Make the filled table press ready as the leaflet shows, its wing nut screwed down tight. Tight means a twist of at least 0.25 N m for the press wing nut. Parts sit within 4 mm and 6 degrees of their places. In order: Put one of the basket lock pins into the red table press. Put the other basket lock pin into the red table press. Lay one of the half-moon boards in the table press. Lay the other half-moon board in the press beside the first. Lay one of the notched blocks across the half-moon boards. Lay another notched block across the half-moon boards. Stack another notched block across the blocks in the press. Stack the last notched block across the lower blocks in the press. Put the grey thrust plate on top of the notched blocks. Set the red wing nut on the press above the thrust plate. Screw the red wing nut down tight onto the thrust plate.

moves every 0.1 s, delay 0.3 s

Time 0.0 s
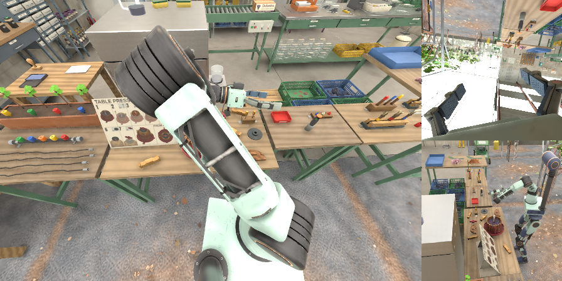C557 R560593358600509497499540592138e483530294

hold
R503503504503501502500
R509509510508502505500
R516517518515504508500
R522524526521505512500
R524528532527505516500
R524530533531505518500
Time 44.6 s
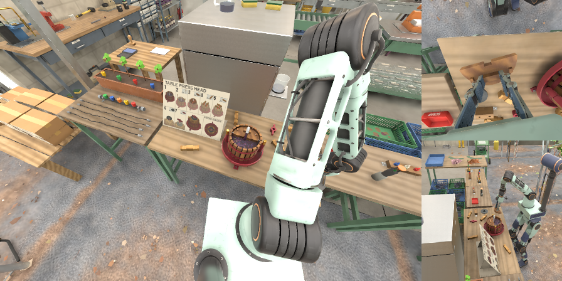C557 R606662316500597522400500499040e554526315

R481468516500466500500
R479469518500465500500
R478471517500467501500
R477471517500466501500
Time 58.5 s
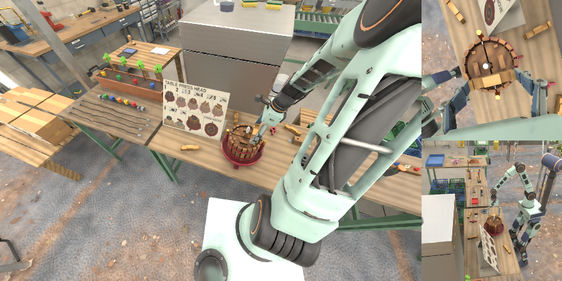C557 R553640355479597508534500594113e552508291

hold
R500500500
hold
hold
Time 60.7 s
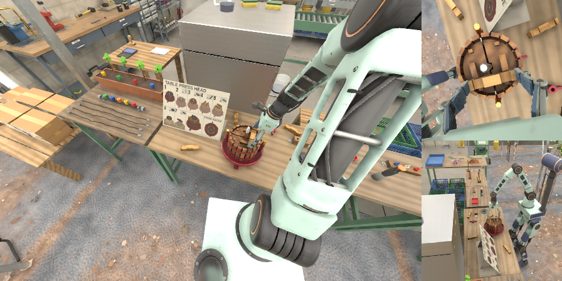C557 R553648355478597508533500594113e554512297

hold
R500498500
R500494500
R502485503
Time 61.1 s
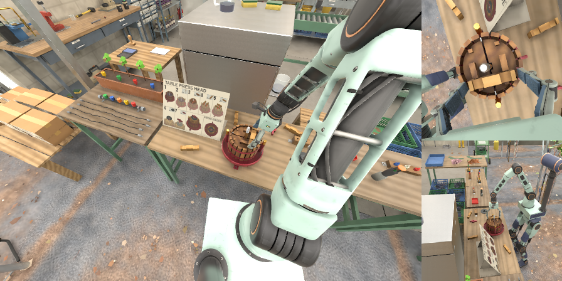C557 R553648355478597508533500594128e554512297

R505479508500499500503
R512478521500498500500
R518482534500497500505
R520490546500497500500
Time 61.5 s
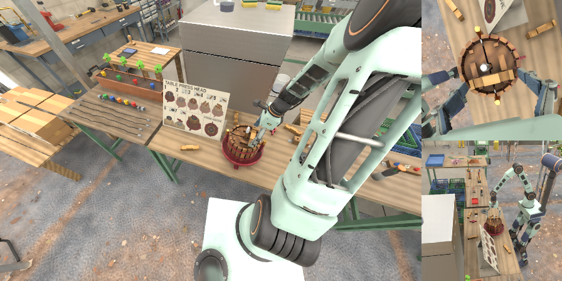C557 R553644356478597508533500594128e553511295

R518496553500497500500
R512502555500496500500
R505506557501496499503
R496512556501497499500
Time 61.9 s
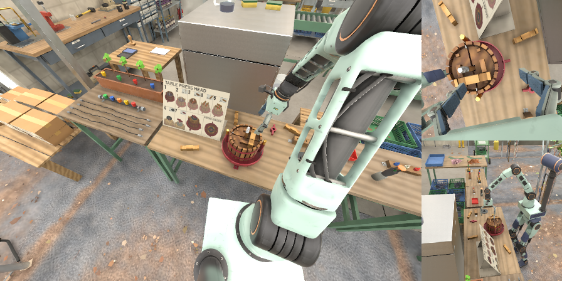C557 R560637372477597507529500596133e555514300

R488516554501497500500
R481522551501496500500
R476527547501496500500
R472534542502497500500e485546531
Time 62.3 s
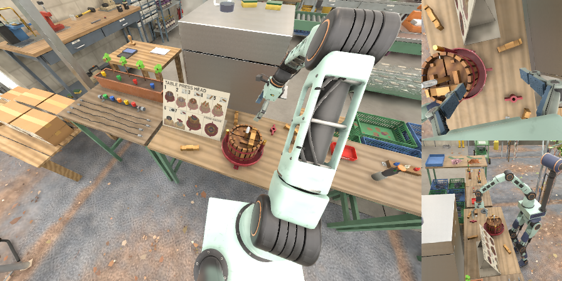C557 R560642399477597504523501597136e558533320

R472540535502497499500e484546527
R476545527
R482548519
R489545511
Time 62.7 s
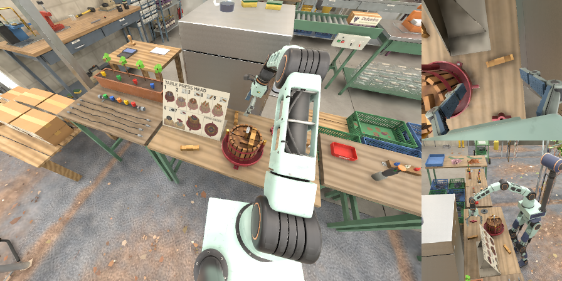C557 R551653414477597503518501598136e554548331

R493538506
R498524503
R499512500
hold
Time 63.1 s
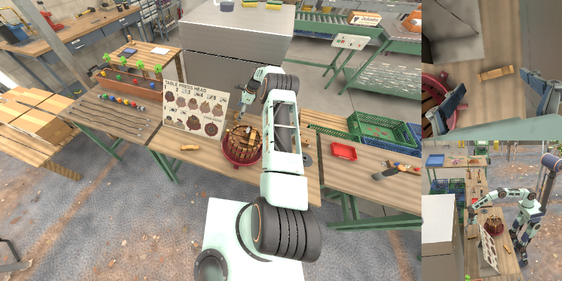C557 R544674422478597503517500599136e550570339

R500500500
hold
hold
R500501500
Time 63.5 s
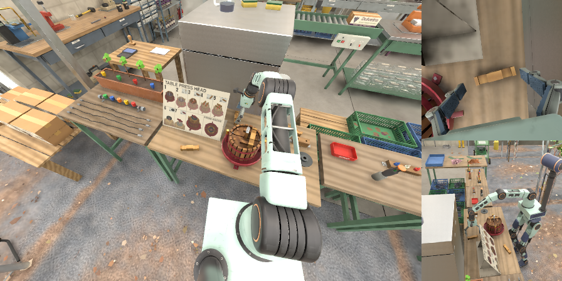C557 R543677422478597504517500599136e550572340

R500502502
R499505504500499501500
R498511505
R497516505500499500500
R497513503
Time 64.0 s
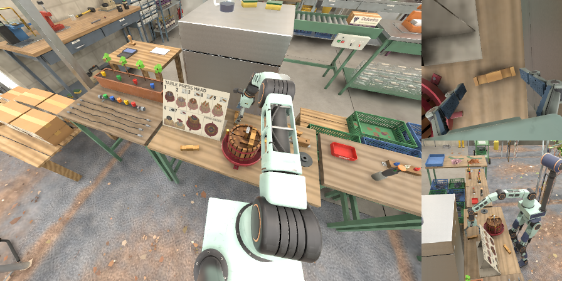C557 R543678423477597504516500599136e550574340

R499507501
R500502500
R500501500
hold
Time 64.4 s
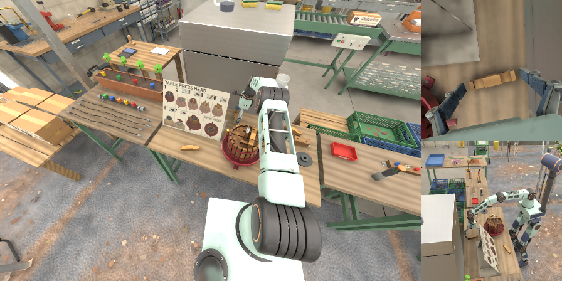C557 R542683424477597504515500599136e550580341

R500500500500500500460
R500500500500500500460
R500500500500500500460
R500500500500500500460
R500500500500500500460
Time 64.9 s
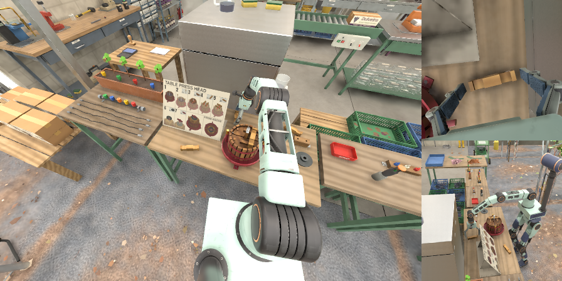C557 R542683424477597504515500599134e550580341

R500500500500500500490
R500500500500500500490
R500500500500500500490
hold
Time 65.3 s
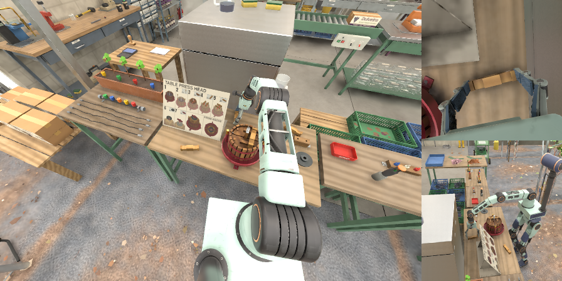C557 R542683424477597504515500599113e550580341

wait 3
R500498500
R500494500
R500483499
R500470497500501500500
R500456493500502500500
R499447488500503500500
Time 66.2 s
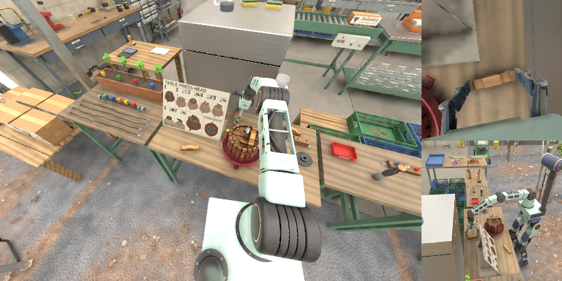C557 R542681424477597504515500599113e550577341

R498445481499503500500
R497446475499503500500e494443478
R497452468499503500500e493445474
R496456462499504500500
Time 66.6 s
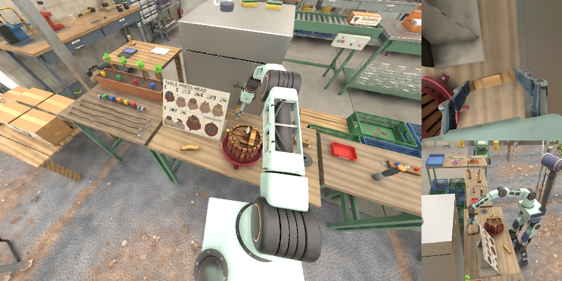C557 R542662420478597506519499598113e550555335

R495464455499504501500
R494471450499503501500
R493480445498503500500
R493488443498503500500
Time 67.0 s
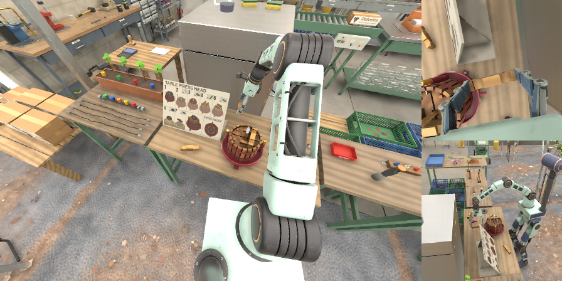C557 R541644408478597507524498597113e548537325

R493497442499503500500
R494504444499503500500
R495510451498503500500
R496513461
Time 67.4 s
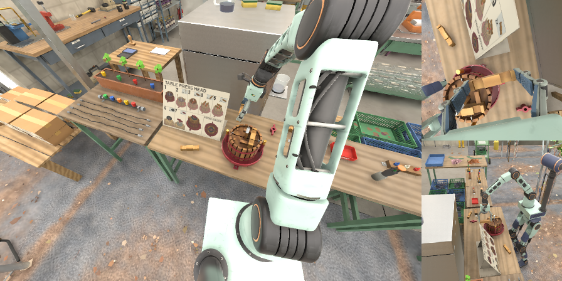C557 R539635384478597508529499596113e546518307

R497512476
R499509489
R500507497500500500500
R500505500
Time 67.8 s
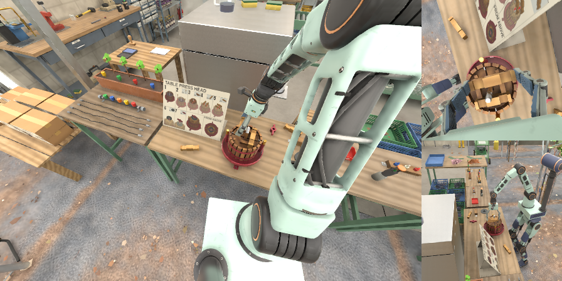C557 R537639362479597508533500594113e545509294

hold
R500501500
hold
hold
